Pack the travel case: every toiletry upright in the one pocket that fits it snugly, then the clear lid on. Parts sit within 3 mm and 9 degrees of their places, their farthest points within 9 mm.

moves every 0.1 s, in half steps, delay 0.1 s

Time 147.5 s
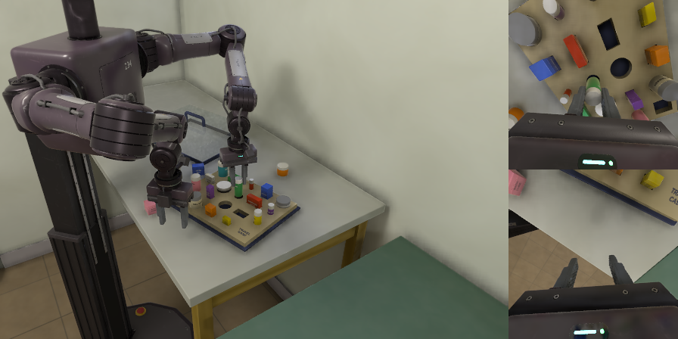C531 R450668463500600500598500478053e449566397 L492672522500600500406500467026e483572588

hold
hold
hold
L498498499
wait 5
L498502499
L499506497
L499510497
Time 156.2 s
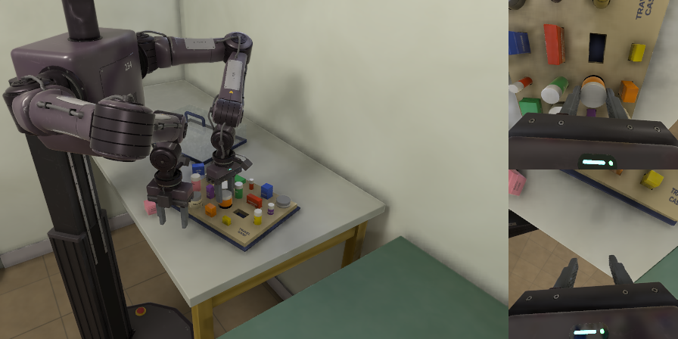C531 R450668463500600500598500478053e449566397 L482678510500600500435500424042e488576575

hold
L498502499
L496506499
L496508499
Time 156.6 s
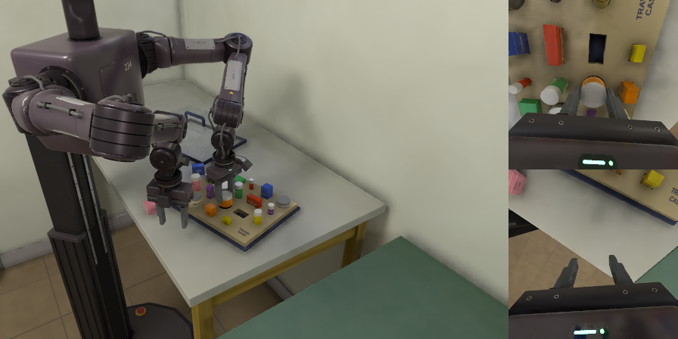C531 R450668463500600500598500478053e449566397 L482679509500600500435500424042e488576575

L498512499
L498516499
L498518499
L498520499
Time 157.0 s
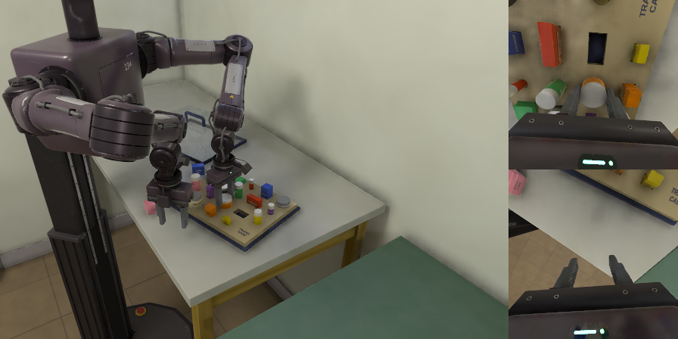C531 R450668463500600500598500478053e449566397 L482682509500600500435500424042e488578574

L498518499
L498512499
hold
hold
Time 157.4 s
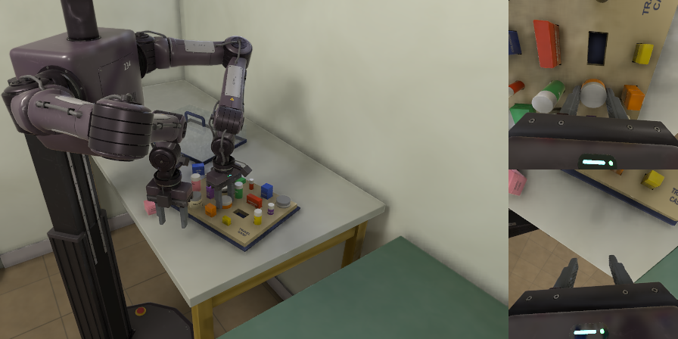C531 R450668463500600500598500478053e449566397 L482683509500600500435500424042e488579574

L498508499500498500511
L498506499
L498504499500500500500
hold
L498500499
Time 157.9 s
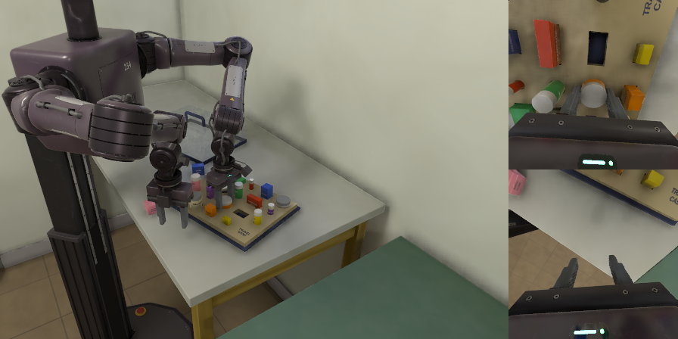C531 R450668463500600500598500478053e449566397 L482683509500600500435500424049e488579574

hold
L496494501
L496494501
L498484499
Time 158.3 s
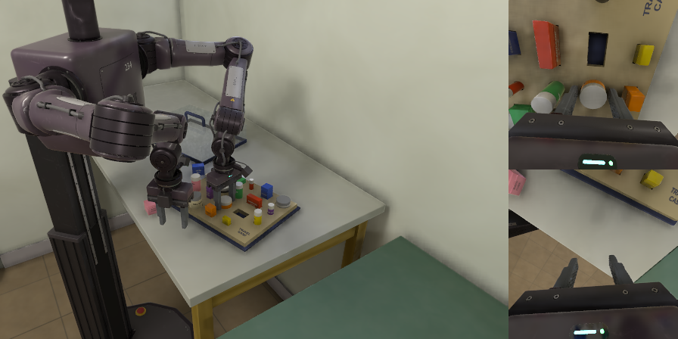C531 R450668463500600500597500478053e449566397 L482684509500600500435500424053e488579574

L500470500
L501448504500498500500
R497500501 L504428512500494500500
R497498509500496500500 L516418528500484500500
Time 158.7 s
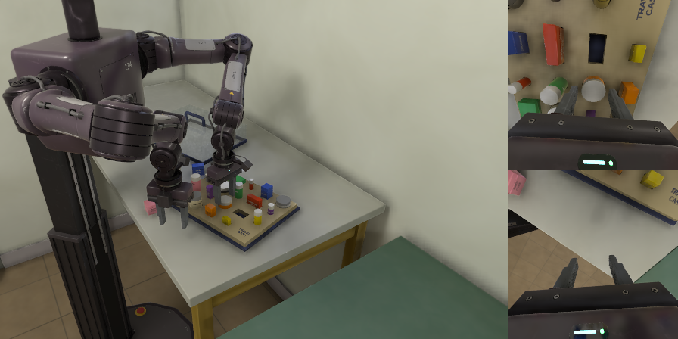C531 R450668463500600500598500478053e449566397 L482677510500600500435500424053e488576576

R499496523500494500500 L525424546500474500486e475452549
R501494542500488500500 L533450560500468500500e471462556
R501492559500482500500 L540478564500466500500
R504490575500478500500 L541498566500464500500
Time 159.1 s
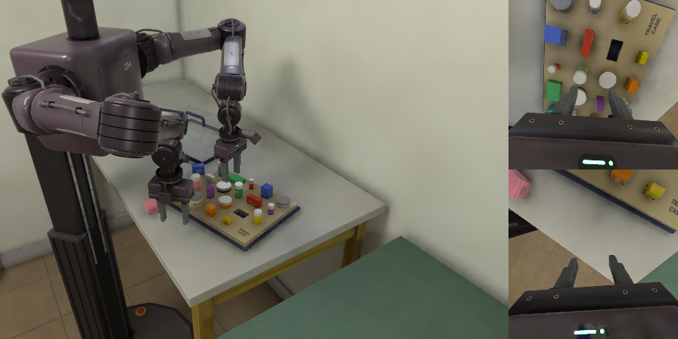C531 R450667467500600500599500483053e453565402 L488661518501600500450500413053e483567587

R505490586500476500500 L538506561500466500500
R503492585500476500500 L532510551500472500500
R500494576500478500500 L523512539502478501500
R499500561503480499500e514500564 L513514523503486499500
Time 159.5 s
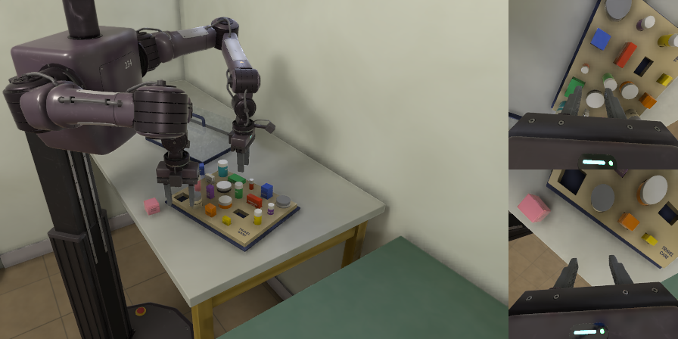C531 R452666486500600500600500501053e461566420 L497662532500600499473499404039e476568598

R500506544503486499500 L506514508501492498500
R500510525501492498500 L502508501
R498512512500496500500 L498502499
hold
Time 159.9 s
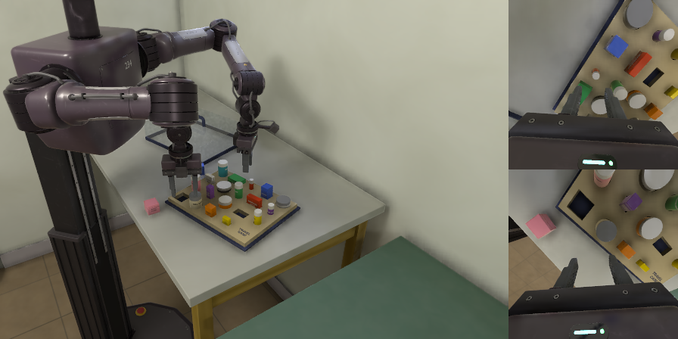C531 R453667497500600500599500512053e464567431 L500665536500600500481500402039e475570599

hold
R496500499
hold
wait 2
B498499504
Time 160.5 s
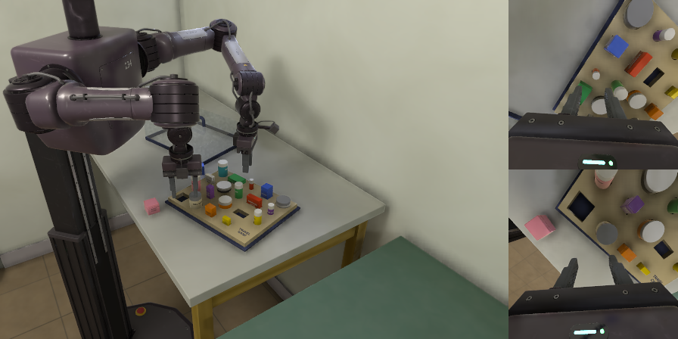C531 R453668497500600500599500513053e464568432 L499665536500600500480500402039e475570600

B494495515
R496498499 B488491531
B482486545
B478482556
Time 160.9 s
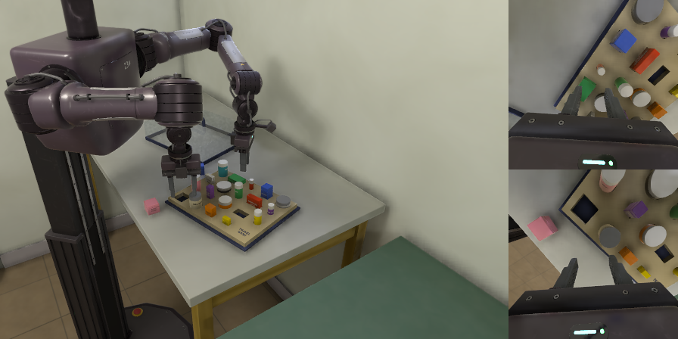C531 R451668499499600500598501518053e464568434 L495666540500600500485500401039e467570602

B475479564
B474478568
B474479566
B476481561
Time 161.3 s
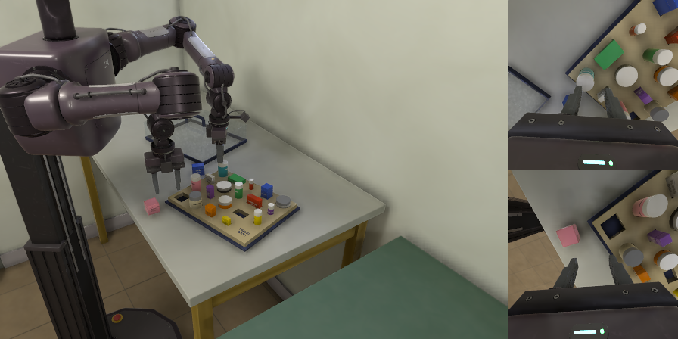C531 R436668505500600500593500536053e463568444 L472665554500600500504500400039e434570610

B480484552
B485487541
B490492526
hold
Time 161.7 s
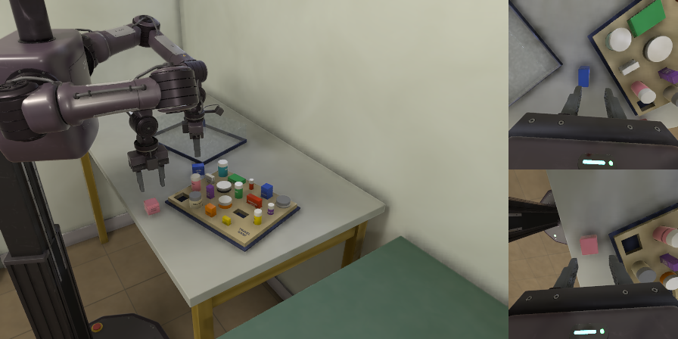C531 R425668508500600500586500551053e461568452 L452665561500600500521500402039e405570610

hold
hold
hold
hold
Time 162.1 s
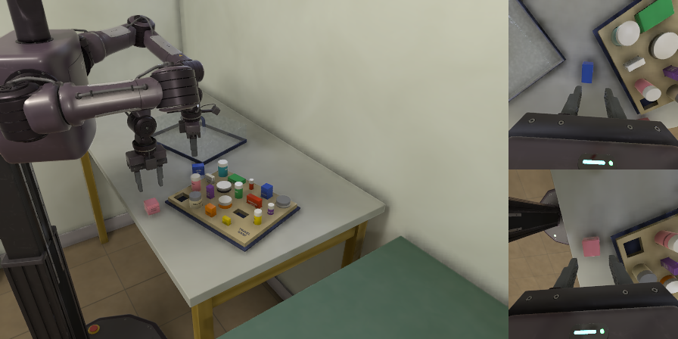C531 R424668508500600500585500552053e461568453 L451666562500600500522500403039e402570610

hold
hold
hold
hold
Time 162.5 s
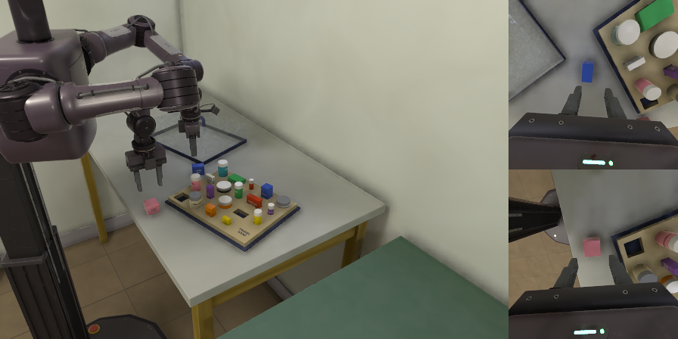C531 R423668508500600500585500552053e461568453 L450665562500600500522500403039e402570610

R501506498 L502506501
R497514497 L503514505
R495524496 L505526510
R495532496 L508536513
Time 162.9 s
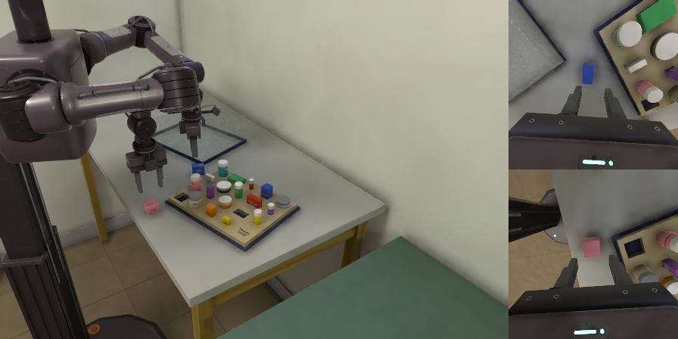C531 R424670508500600500585500552053e461569453 L451667563500600500522500403039e402571610

R497534497 L508538513
R499530497 L507534511
R499522497 L503526505
R497512497 L500514500
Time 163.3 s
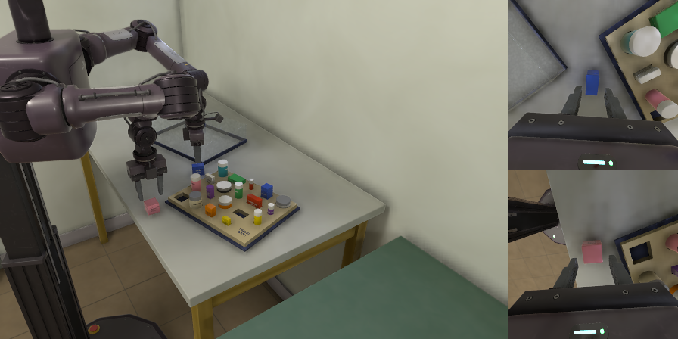C531 R423677508500600500585500552053e461573454 L453675566500600500522500403039e403574610

R497504497 L499504497
hold
hold
hold
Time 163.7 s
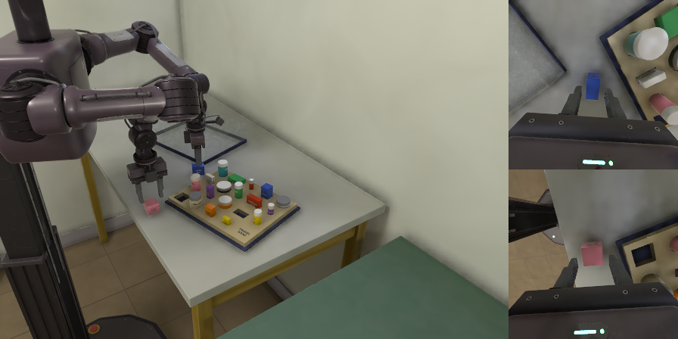C531 R423679508500600500585500552053e460574455 L453678567500600500522500403039e404575609

R498508499501498498500 L496508499
R496518499 L494520498
R496526499 L494530498500502500500
R498530499500500500480 L496534499500502500481
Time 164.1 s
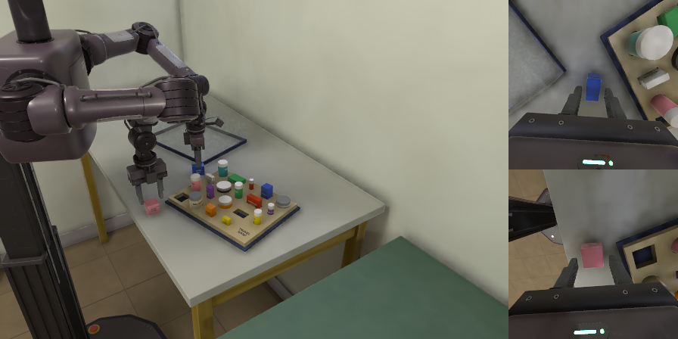C531 R423681508501600500585500553053e460576456 L453680567500600500522500403039e404576609

R499524497 L499526497500500500500
R497512497 L497514495e510500495
R497504497
L499498497
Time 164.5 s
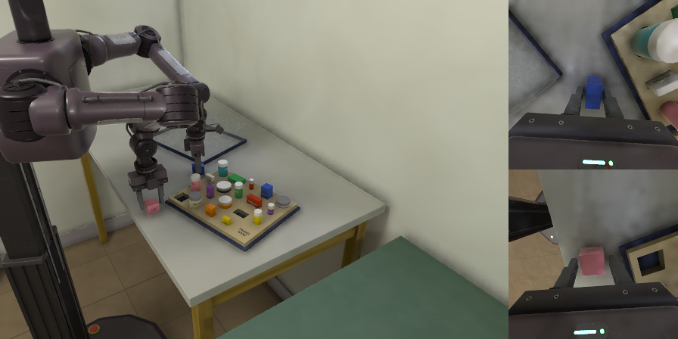C531 R423686508500600500585500553053e460579457 L453686567500600500522500402026e405578608

hold
hold
hold
hold
R499494496 L497484497
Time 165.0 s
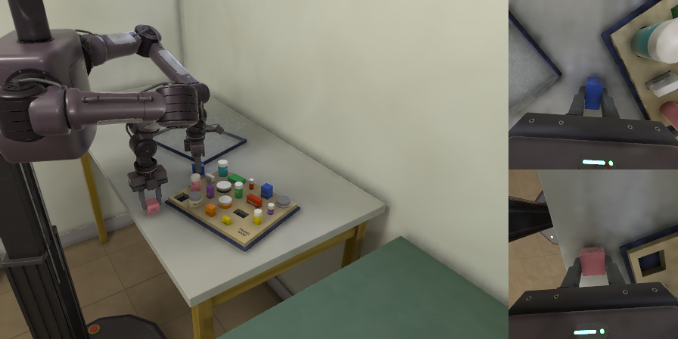C531 R423686508500600500585500553038e460579457 L453686567500600500522500402025e406578608

R503488492 L499468496
R508482482500498500500 L504450487500504500500
R516480472500494500500 L511436472500510500500
R522478459502492501500e514468458 L527432452500518500500
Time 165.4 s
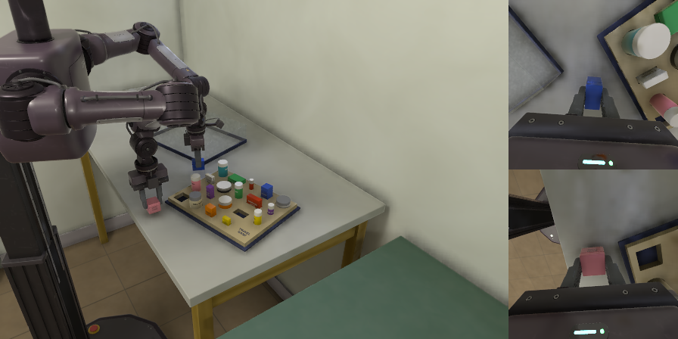C531 R424683506501600500584500554038e460577455 L454678565500600500520500402025e405575609

R530476449500492500500 L539438433502524501500
R536476444500492500500 L548454419502530501500e572476448
R536476443499490502500 L550470413500532500500e573482440
R535476440500490500500 L553480412500534500500e570490435
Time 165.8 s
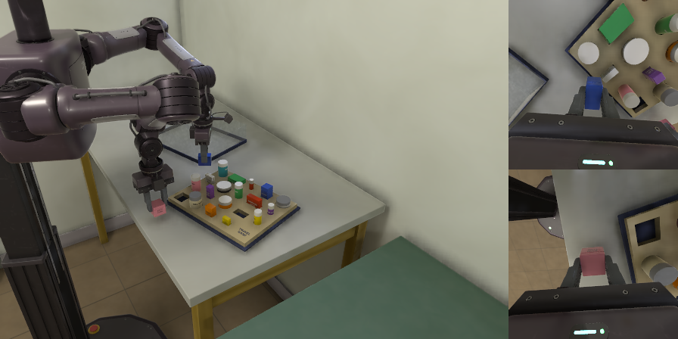C531 R432678495500600500580500560038e463570443 L463666550500600500499500400025e415570602

R535474440500490500500 L551486412500534500500e569496426
R534474442500490500500 L551488410498534499500e567484415
R534478442500490500500 L551490410498534499500e561476407
R537478441498488499500 L553490412501534498500e550480407
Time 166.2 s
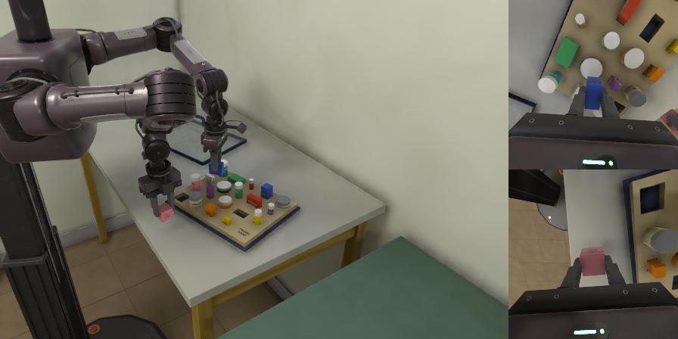C531 R440673482500600501575500566038e463563427 L475663530499600500473500404025e430567585

R537478441498488499500 L553492412501534498500
R536480444500490500500 L553498412501534498500
R532482448500492500500e478502421 L549508415498532499500
R529486453500492500500e478512434 L544528424498530499500
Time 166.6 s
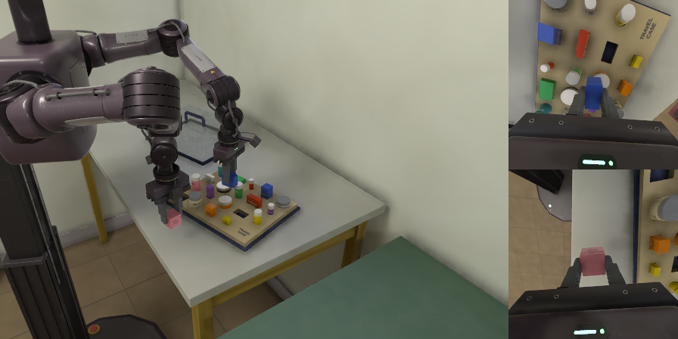C531 R448669469500600500569500572038e459558411 L487663510500600500449500414025e440565564

R524490460500492500500e479510444 L539542435501526498500
R519494468498494499500e484518459 L524552460501516498500
R514498477498496499500 L510552482499508497500
R508504490 L503540499
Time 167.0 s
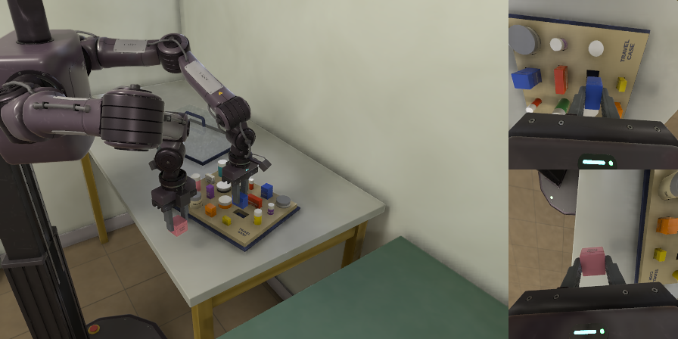C531 R454667460499600500565500576038e454561397 L495673497499600500436500423025e444571544

R503506497 L496526505
R500502500 L496512505
hold
hold
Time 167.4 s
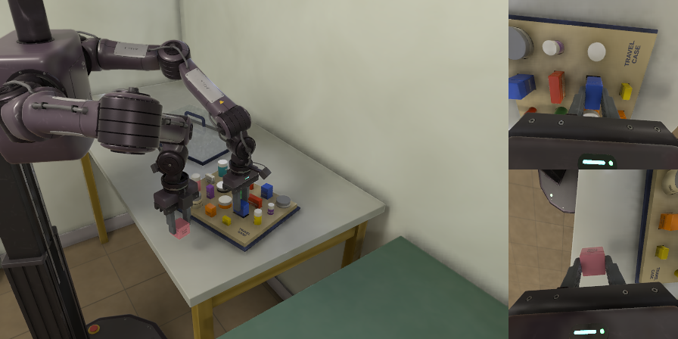C531 R455668459500600500565500576038e453562395 L495678498500600500435500424025e444576542

hold
hold
hold
R496498505 L496498507
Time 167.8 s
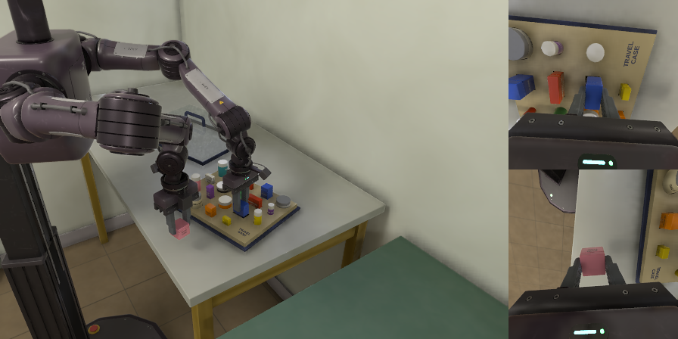C531 R455668459500600500565500576038e453562395 L495678497500600500435500424025e444576542

R496498507 L495498509
hold
hold
R497498501
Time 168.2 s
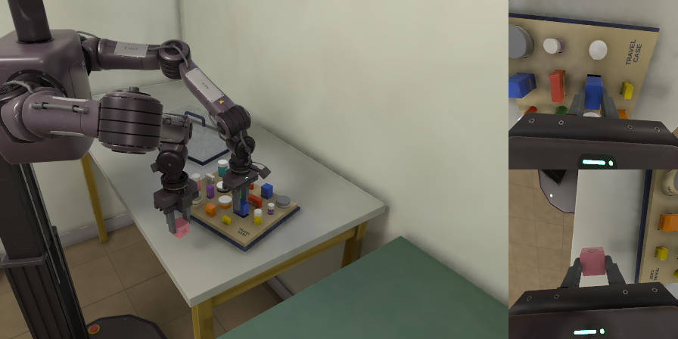C531 R455668459500600500565500576038e453562396 L495678498500600500435500424025e444576543

L496498501
hold
hold
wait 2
L497502503
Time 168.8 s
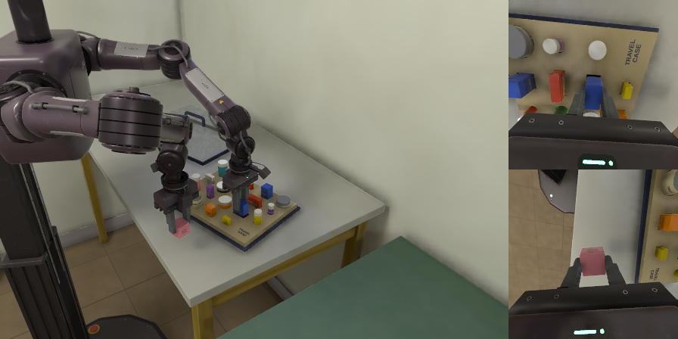C531 R455668459500600500565500576038e453562396 L495678498500600500435500424025e444576543

L497506503500498500500
L497508503
L497510503
L497514503
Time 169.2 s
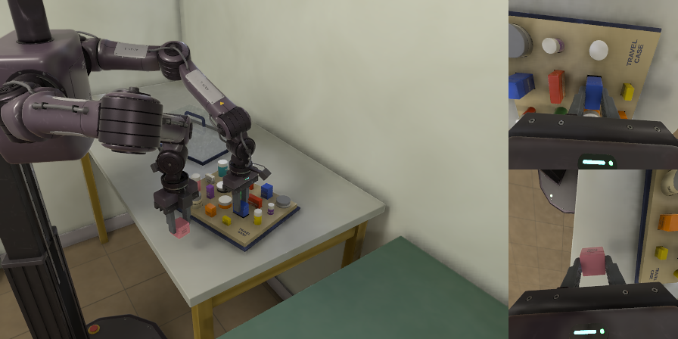C531 R455668459500600500565500576038e453562396 L495679498500600500436500423025e444577542

L497518503
L497518503
L495516503
L497510503
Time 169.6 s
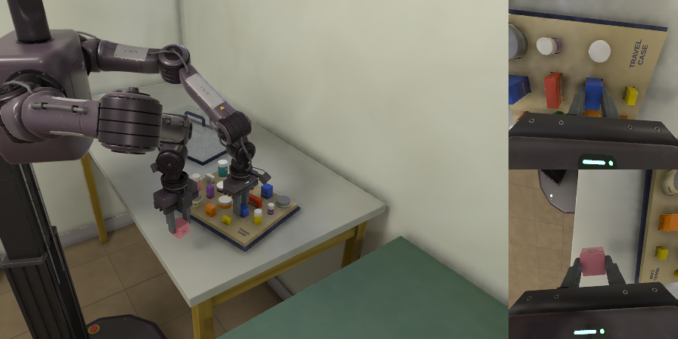C531 R455668459500600500565500576038e453562396 L495683498500600500436500423025e443579541

hold
L497508503500500500500
hold
hold
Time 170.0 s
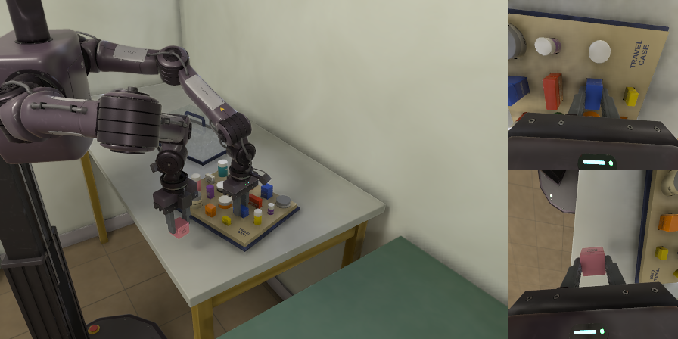C531 R455668459500600500565500576038e453562396 L495683498500600500436500423025e443580540

L497506503500500500511
L496504505
hold
L495500503
hold
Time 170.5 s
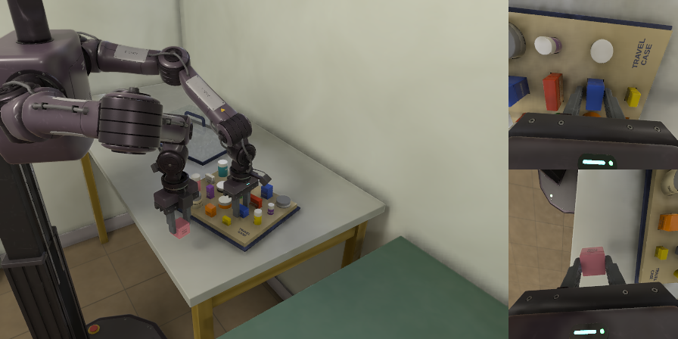C531 R455668459500600500565500576038e453562396 L495684499500600500436500423036e443580541

L496494501
hold
L496494501
L497484501
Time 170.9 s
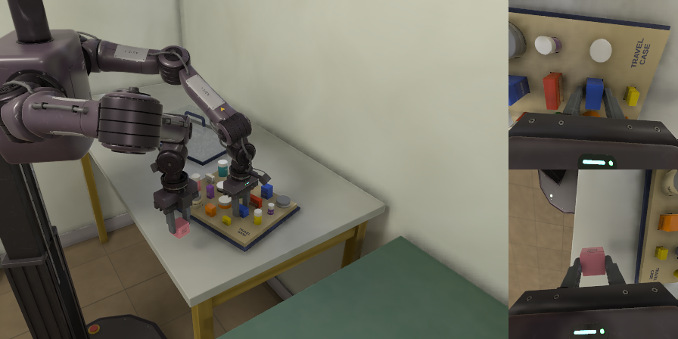C531 R455668459500600500565500576038e453562396 L495683499500600500436500423036e443580541

L496468505
L490448516
R497498503 L485434531500500500508
R494498513 L477430551
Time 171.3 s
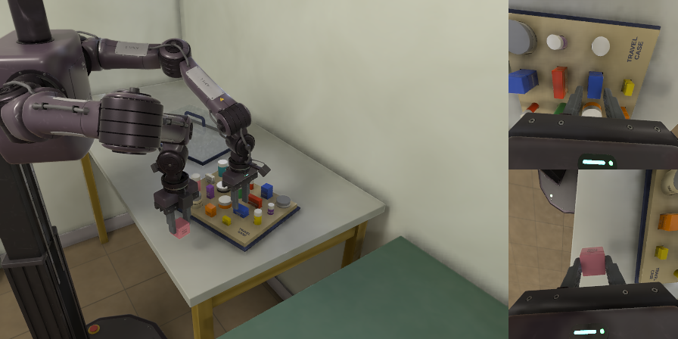C531 R455668459500600500565500576038e453562396 L495675500500600500436500423036e444575545

R491496527501500498500 L467438573
R490494547 L462456588
R488492566 L460470594e471470585
R485490582 L459480596e467478580
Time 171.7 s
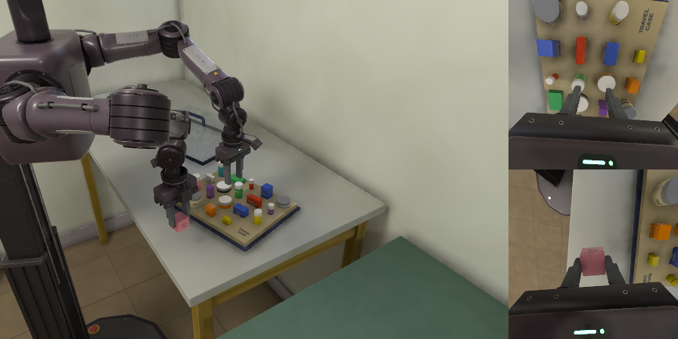C531 R454667467500600500565500576038e456562401 L488663517500600500436500423044e440566564

R482490591 L459486596500498500500e461484578
R480490597 L459490598e456488576
R480488597 L457490597e451490572
R481488595 L457490595e449492565
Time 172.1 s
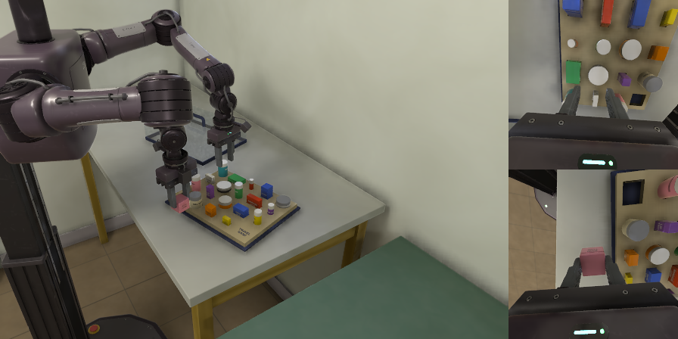C531 R451665487500600500565500576038e462562420 L480660539500600500436500423044e431561583

R481490593 L457490595e447494558
R481494593 L459490596e441494556
R482500591 L460490594
R485522577 L460490594502498501500
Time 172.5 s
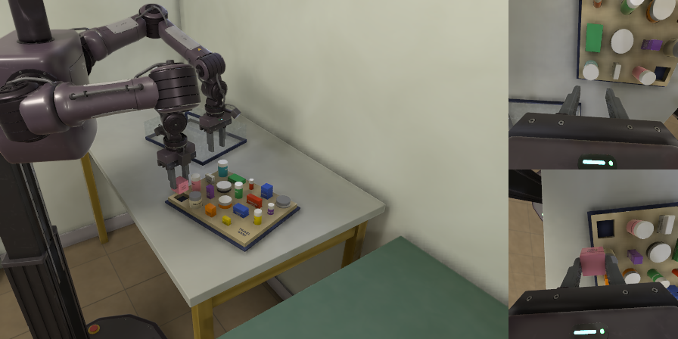C531 R447664509500600500565500576038e463563441 L471658561500600500436500423044e417559599

R489544558 L461488592
R494552530 L459490592
R497548508 L459488590e437502532
R499536496 L459488592e439502526
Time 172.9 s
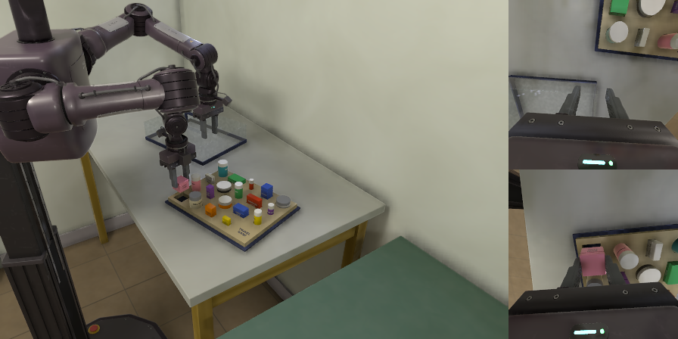C531 R445674520500600500565500576038e460570455 L462657583500600500437500422044e401560609

R499522496 L461488592e440506522
R499510497 L460490594
L460490594500498500500
L458492594
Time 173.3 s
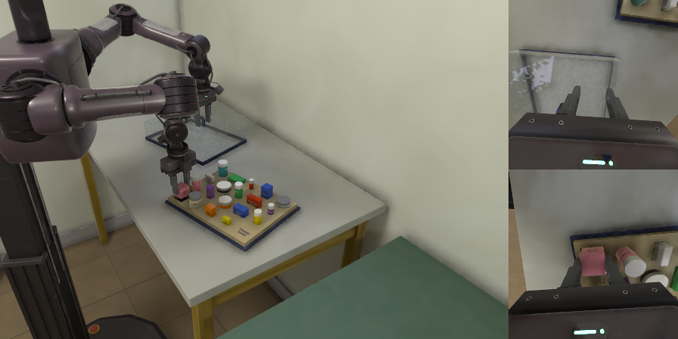C531 R445678520500600500565500576038e460574456 L454654604500600500437500422044e386562615

L460490594
L461492590
R499498496 L464494583
L468500570
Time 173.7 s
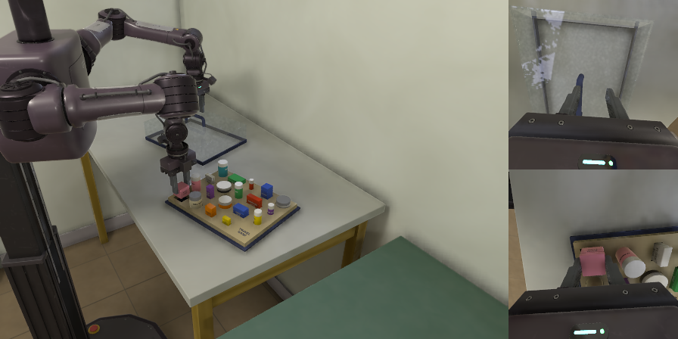C531 R445678520500600500565500576038e460574456 L445653625500600499438499422044e375566617

L475504557
L481508538502498501500
L489510520
hold
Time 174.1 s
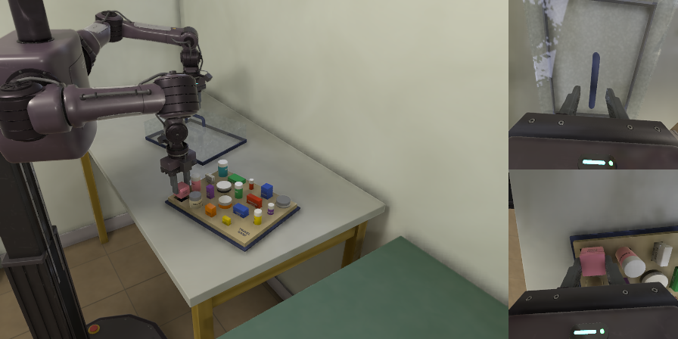C531 R445678520500600500565500576038e460574456 L441655637500600499438500421044e372568618

hold
hold
L497498497
hold
hold
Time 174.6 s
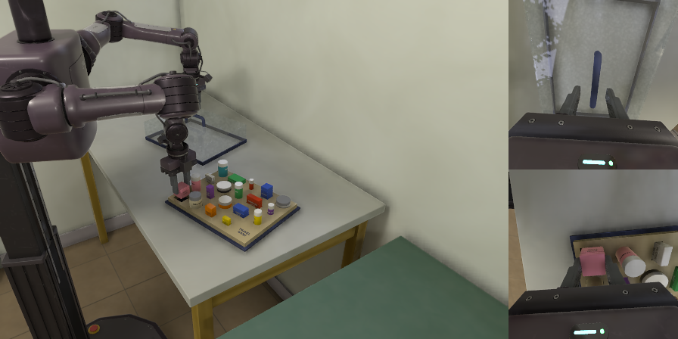C531 R445678520500600500565500576038e460574456 L441655637500600500438500421044e372568618

R497498495 L497498495
R498498493 L499498491
R500498494
hold
hold
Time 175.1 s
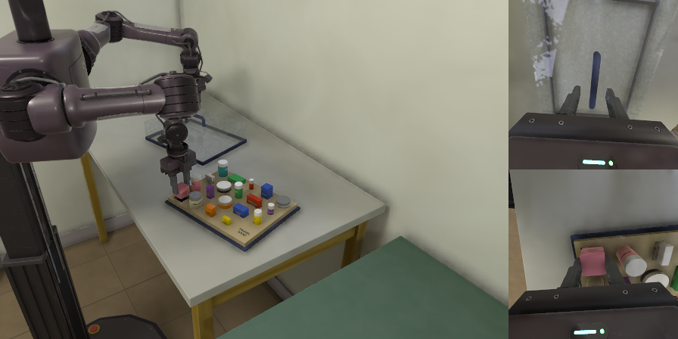C531 R445678520500600500565500576038e460573456 L441656637500600500438500421044e372568618

hold
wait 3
R498500493 L497504497
R499500489500498500500 L495514496500502500500
R501502492 L495524496
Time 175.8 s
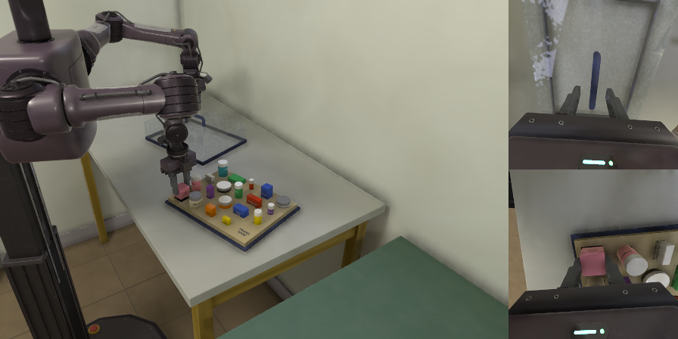C531 R445678519500600500565500576038e460574455 L441657637500600500438500422044e372568618

R499504497 L497528497
R498508499 L496528499
R499512497 L496526499500500500460
R497516495e498506512 L497518497500500500460
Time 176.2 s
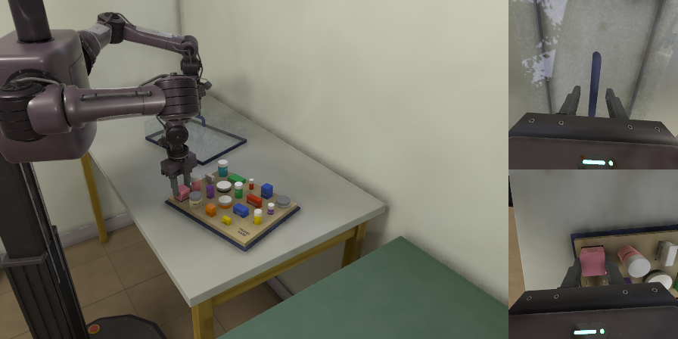C531 R446680519500600500564500576038e460574455 L440663637500600500437500422044e373569618

R497518495 L497508495500500500460
R499520496
R499520496 L499498497501500498470
R499516496
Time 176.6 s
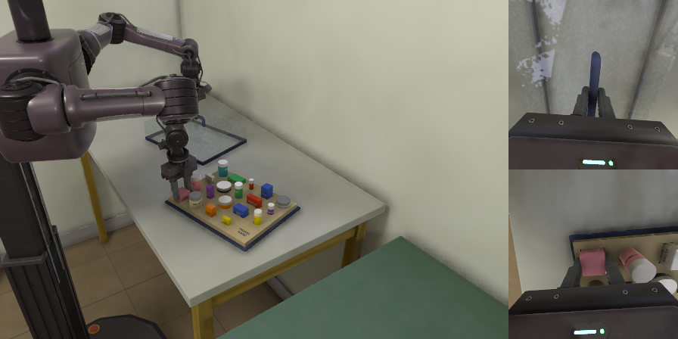C531 R446683519500600500564500577038e460575456 L440665637500600500437500422014e374569618

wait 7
L501496498
hold
hold
R499508496500500500511 L501482498
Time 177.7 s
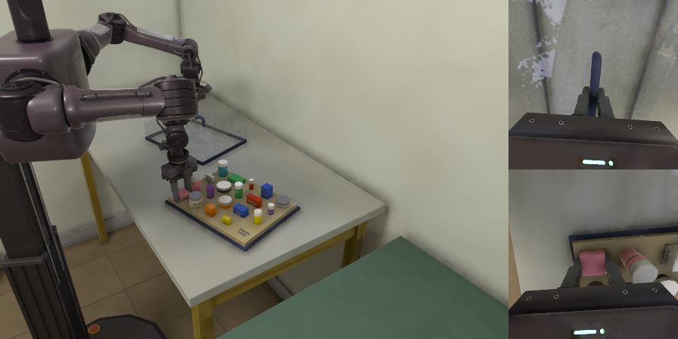C531 R446683519500600500564500577038e460576457 L440665637500600500437500422013e374569618

R499506496 L501466496
R499504496 L505440491
R497502495 L506422481
L511420468
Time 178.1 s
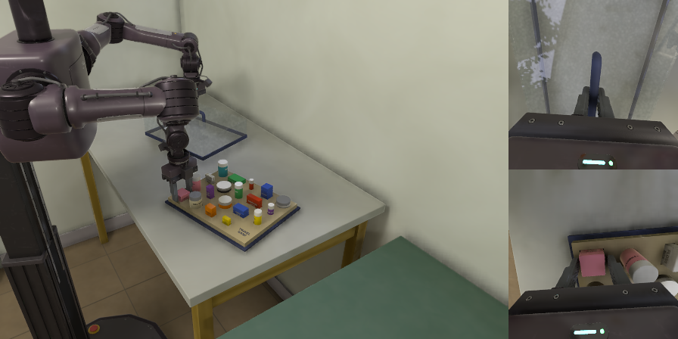C531 R446684519500600500564500576049e460576456 L441658636500600500437500422013e372569618

L512424458e509474497
R497496495 L513430449e515456494
R499496497 L522440434e526452492
R499494497 L531452415e535458491
